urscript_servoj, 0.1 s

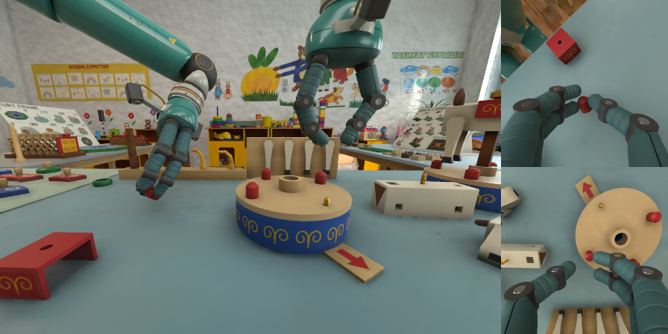R joints 131 60 -76 115 106 -91 -10, 441 -77 123, 0 0 -100, -8 100 0, 20, tips 0 -19 145, 12 18 147, -12 18 147. L joints 136 61 -111 98 -47 93 100, 409 182 50, -60 12 -79, 57 76 -32, 9, tips 0 13 145, 12 -12 146, -12 -14 146. Torso joints 299. Base. Head 6 12. Camera 179 10 129, 97 11 -21, 11 -99 0
servoj([2.2834, 1.0448, -1.3220, 2.0068, 1.8569, -1.5852, -0.1696]) # right
rq_move(214) # right
set_thumb([0.000, -0.019, 0.145]) # right
set_index([0.012, 0.018, 0.147]) # right
set_middle([-0.012, 0.018, 0.147]) # right
servoj([2.3722, 1.0578, -1.9295, 1.7027, -0.8136, 1.6231, 1.7494]) # left
rq_move(238) # left
set_thumb([0.000, 0.013, 0.145]) # left
set_index([0.012, -0.012, 0.146]) # left
set_middle([-0.012, -0.014, 0.146]) # left
set_torso([0.299])
set_base([0.000, 0.000, 0.0000])
set_head([0.1106, 0.2092])

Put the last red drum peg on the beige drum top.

servoj([2.2831, 1.0439, -1.3224, 2.0062, 1.8567, -1.5851, -0.1694]) # right
set_thumb([0.000, -0.020, 0.145]) # right
set_index([0.012, 0.019, 0.147]) # right
servoj([2.3183, 1.1289, -1.9548, 1.6310, -0.6534, 1.6011, 1.8853]) # left
rq_move(242) # left
set_thumb([0.000, 0.012, 0.144]) # left
set_middle([-0.012, -0.012, 0.146]) # left
set_base([0.000, 0.000, -0.0003])
